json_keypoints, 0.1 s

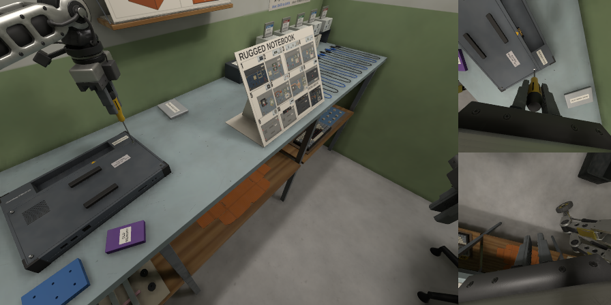R 270 -400 977, 0 0 -100, -95 31 0, 13. L 570 294 1021, 0 0 -100, 100 8 0, 24. Base. Camera 120 -2 1305, 69 -2 -72, -3 -100 0
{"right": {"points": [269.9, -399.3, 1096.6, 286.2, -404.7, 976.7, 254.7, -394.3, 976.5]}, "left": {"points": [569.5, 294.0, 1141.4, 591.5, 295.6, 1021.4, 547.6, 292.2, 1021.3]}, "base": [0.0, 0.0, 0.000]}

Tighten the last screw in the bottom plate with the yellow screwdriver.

{"right": {"points": [269.8, -399.2, 1096.7, 286.2, -404.7, 976.8, 254.6, -394.2, 976.6]}, "left": {"points": [569.3, 294.0, 1136.7, 579.4, 294.6, 1016.7, 559.4, 293.1, 1016.7]}, "base": [0.1, 0.0, 0.000]}
